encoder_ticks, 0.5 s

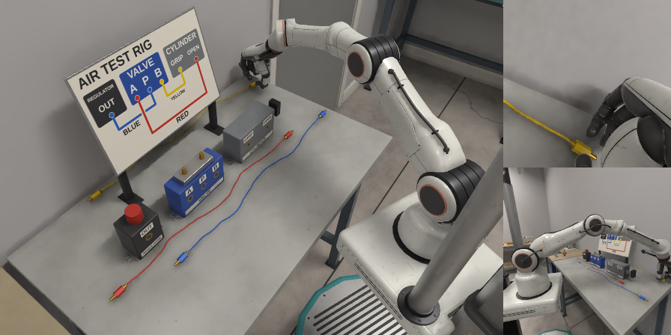R joints 3 60 54 4 36 -30, 906 2 13, 0 0 -100, 99 14 0, 14, tips 24 42 155, 25 91 156, 9 62 105, -14 57 94, -31 56 85. Torso joints 530. Base. Camera -209 670 957, 58 -34 -74, -51 -86 0
2083,2728,2661,2098,2453,1711,14,24,42,155,25,91,156,9,62,105,-14,57,94,-31,56,85,530,0,0,2048

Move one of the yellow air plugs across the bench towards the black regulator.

2082,2731,2664,2093,2443,1723,14,25,41,155,25,92,156,9,62,105,-15,57,94,-30,55,85,530,0,0,2048
